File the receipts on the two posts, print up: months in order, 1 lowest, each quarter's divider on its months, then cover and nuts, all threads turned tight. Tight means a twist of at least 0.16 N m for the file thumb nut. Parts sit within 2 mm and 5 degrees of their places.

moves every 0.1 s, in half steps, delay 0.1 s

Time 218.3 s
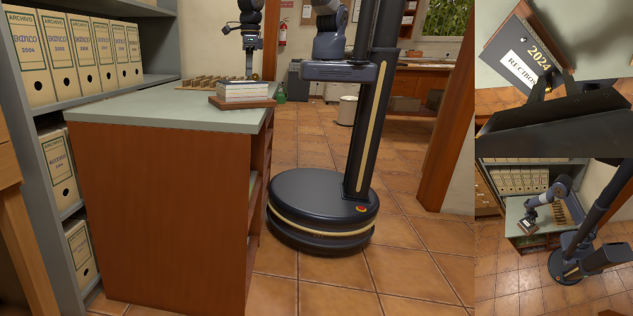C522 R514524499500600500477500597035e558406541

R501498502500382500500
R501498502500384500500
R501498502500384500500
R501498502500386500500
R501500502500386500500
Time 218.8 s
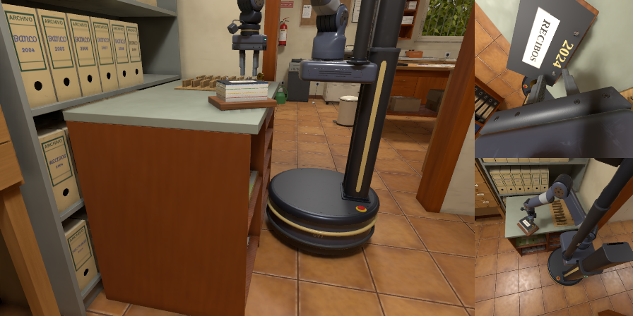C522 R514524499500600500406500533035e558406541

R501500502500386500500
R501498502500384500500
R501498502501384502500
R501498502501384502500
R503498501500384500500
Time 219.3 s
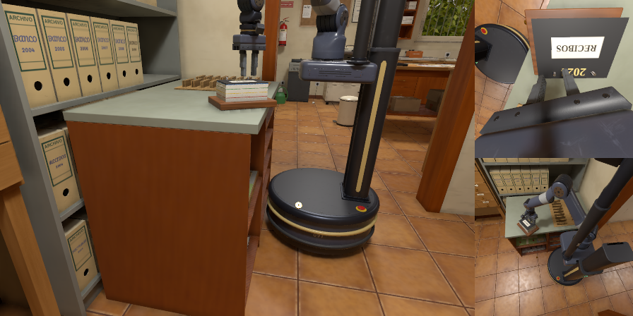C522 R514524499500600501428500431035e558406541

R500498500500384500500
R500500500500386500500
R501500502500384500500
R501498502500392500465
R501498502500434500500
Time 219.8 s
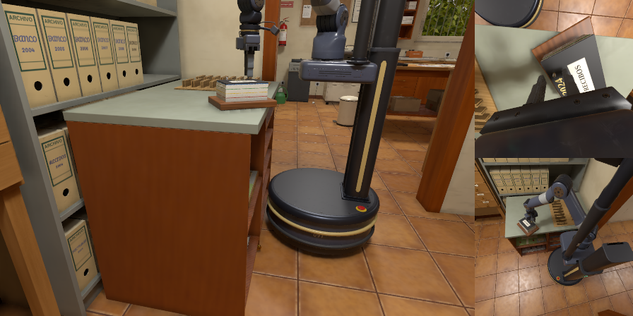C522 R514524498500600501529501404035e558407541

R501498502500478500500
hold
hold
hold
hold
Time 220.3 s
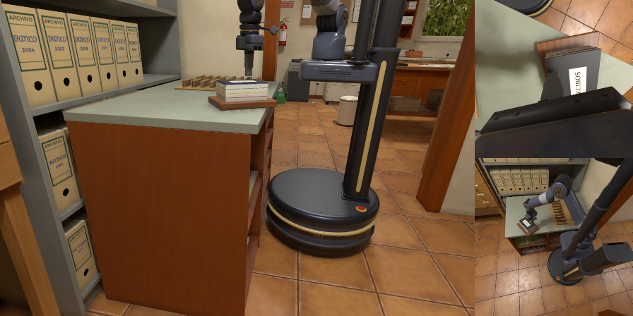C522 R514524499500600501547501412000e558406541

hold
hold
R503480501
R502464503500504500540
R497464518498522501540
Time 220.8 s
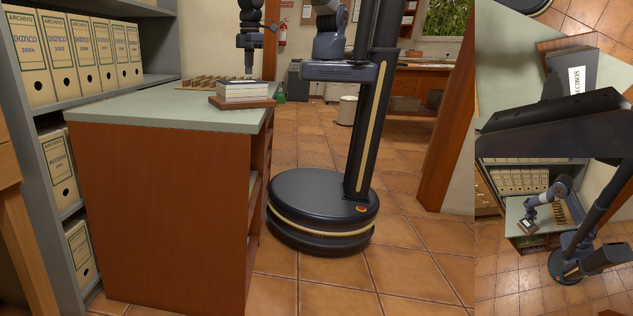C522 R514521498500600501546501411000e559406541

R490472531498544501540
R485484546499558498535
R482494557499564498500
R477498569500568500500
R475498577500566500500
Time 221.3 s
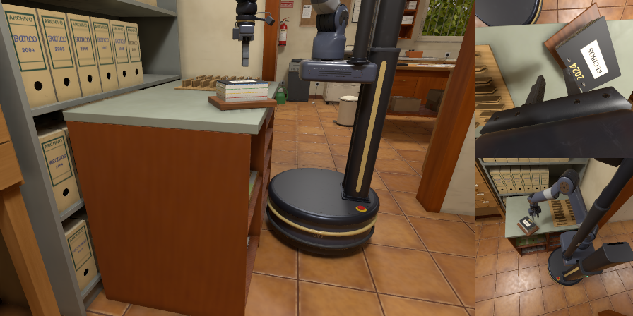C522 R510517510500600500500500400042e559401548

R474498582500566500500
R474500587502568499500
R471500586503568501500
R472498583501566502500
R473498585500566500500
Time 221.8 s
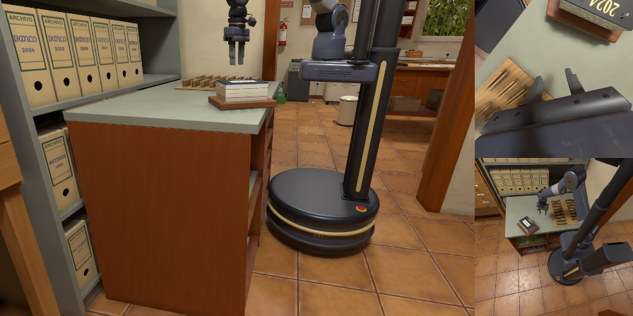C522 R502517532500600500440500420046e556399559

R474498587500566500500
R473498585500566500500
R472498583500566500500
R473500585502566499500
R474500587502566499500
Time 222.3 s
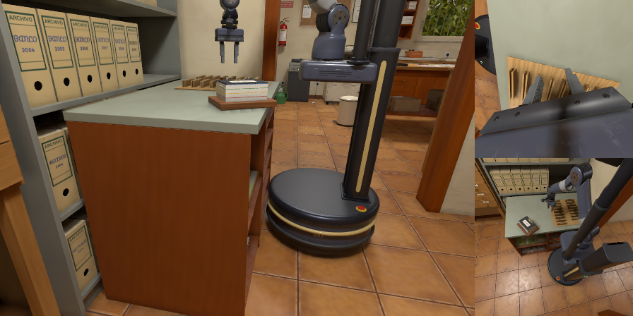C522 R493517555500600500404500472046e552398570

R474498587501566502500
R472500583501566502500
R472504583500566500500
R473508585500566500500
R473514585501566502500
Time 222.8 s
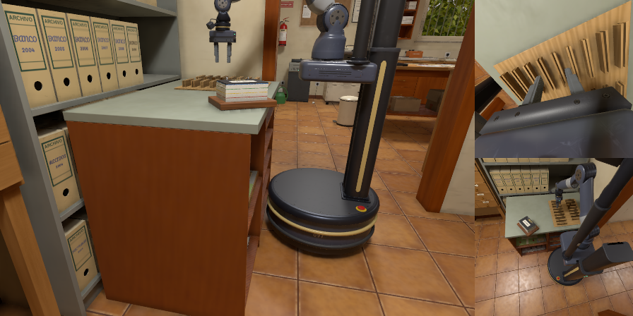C522 R485517579500600500406500535046e548400582

R473518585501566502500
R473522585500566500500
R473524585500566500500
R473524585500566500500
R473524585500568500500
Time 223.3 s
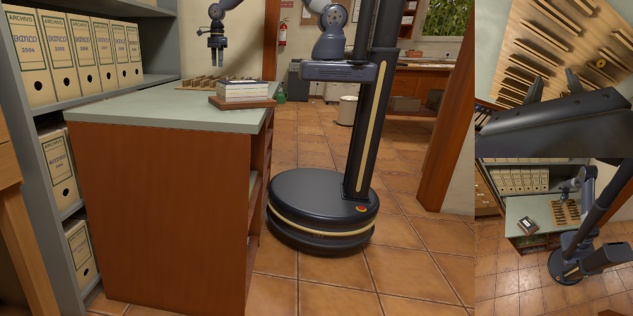C522 R477523602500600500446500584046e541407593

R473524585501568502500
R474524582503566501500
R476526579500562500500
R477526571500556500500
R481520559501538502500
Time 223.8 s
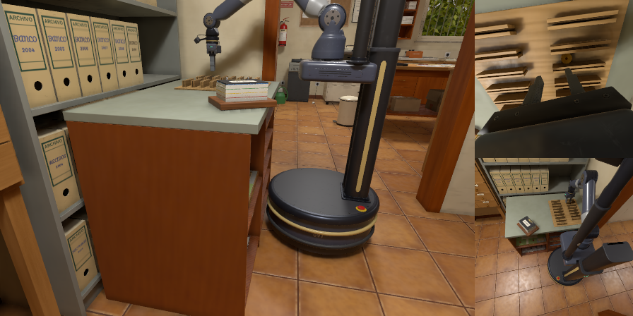C522 R469531624500600500506500600046e534419606

R487514542501516502500
R494508522
hold
R502500499
hold
hold
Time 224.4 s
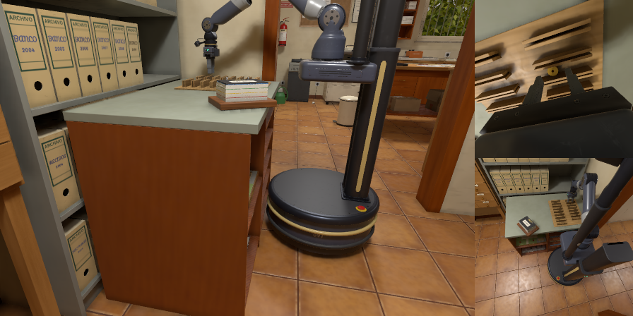C522 R466534632500600500518500598046e531425611

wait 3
R503498498
hold
R502498499
hold
hold
R503504498500502500497
R502510496500502500496
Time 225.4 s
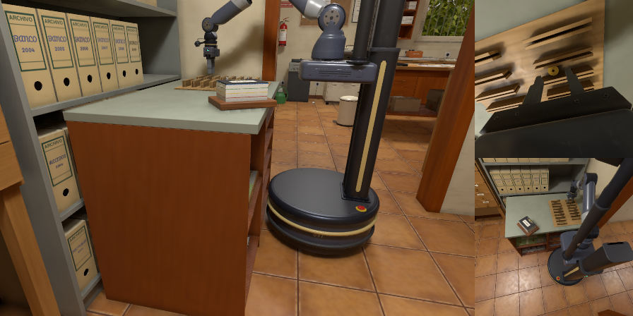C522 R466534632500600500518500598046e531425611

R502526496500500500500
R502538499500500500495
R502540499
R500530500501500502496
R502518499
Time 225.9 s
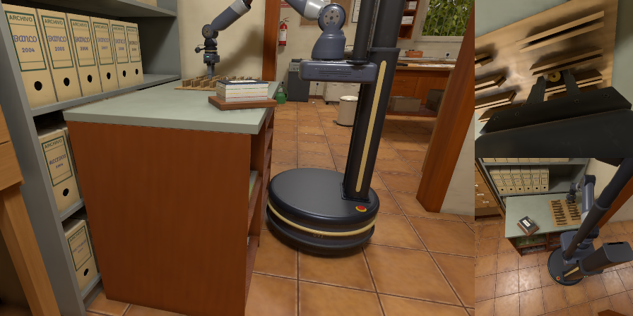C522 R466543631500600500519500598033e529429611

R503510501
hold
hold
R502498499500500500467
hold
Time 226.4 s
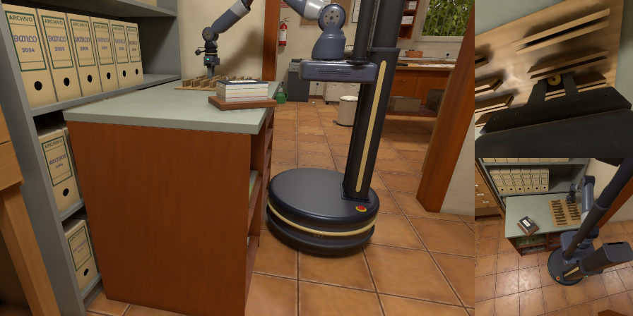C522 R466545631500600501519500598029e528431611

hold
hold
R503496501
R503482501
R502462499
R502436496500498500500
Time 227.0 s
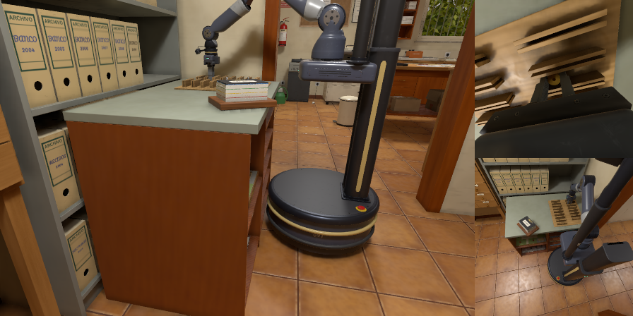C522 R466541631500600501519499598025e529428611

R506418487500492500500
R515420459500482500500
R524430430499472498500
R530446416499472498500
R534456411500474500500
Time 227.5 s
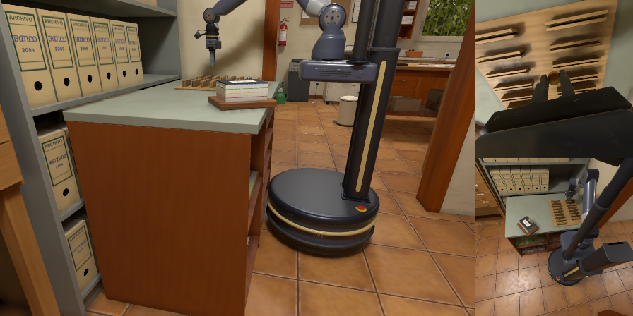C522 R470523620500600501503499600024e536416605

R534464406500474500500
R534468404499474498500
R534478404499476498500
R536484403498474501500
R535490401498474501500
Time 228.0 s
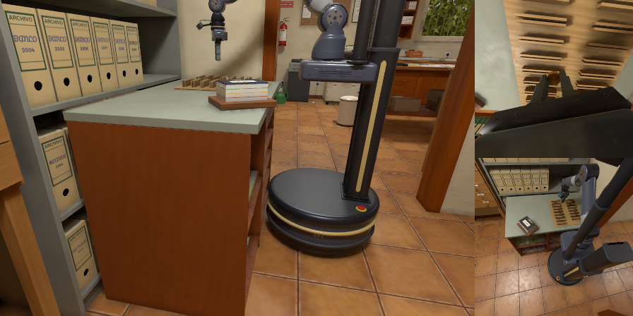C522 R479515594500600501479499598024e544403591

R536494403499474498500
R535498401499474498500
R537498400500474500500
R538498402498474501500
R536498403498474501500
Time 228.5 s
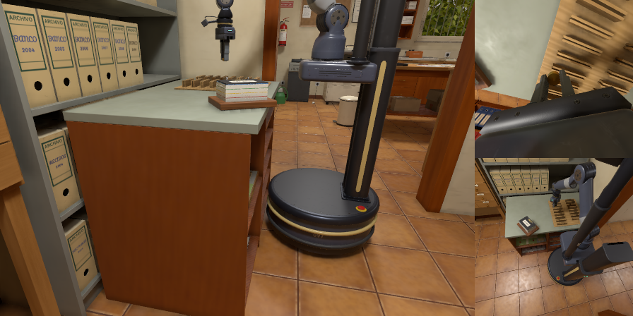C522 R489514566500600501455499589024e551398578

R535500401499474498500
R535498401499474498500
R536498403498476501500
R538498402498474501500
R535500401499474498500
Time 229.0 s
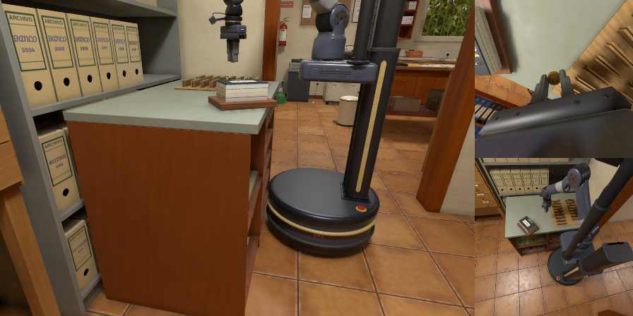C522 R499514538500600501434499575024e555397565

R534500404499474498500
R534500404498474501500
R534500404498476501500
R533500405500476500500
R530500416499478498500
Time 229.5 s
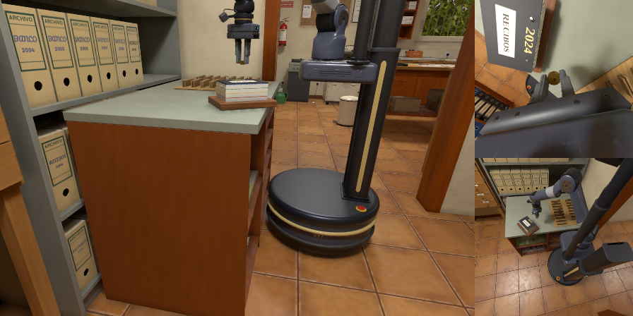C522 R509515511500600501418499557024e559399551

R524498438497486499500
R517500458498494501500
R510502481
R504502495
hold
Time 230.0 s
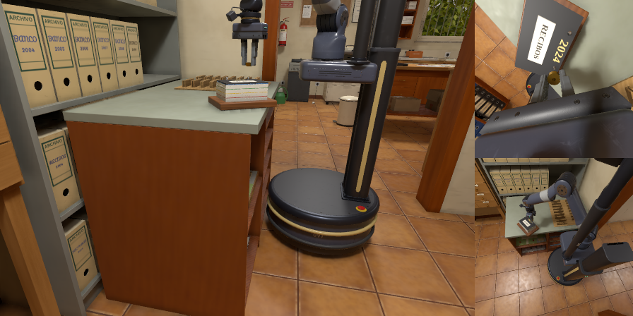C522 R514515498500600500413500549024e561402544

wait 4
R499498503
hold
hold
hold
R501512502
R501524502
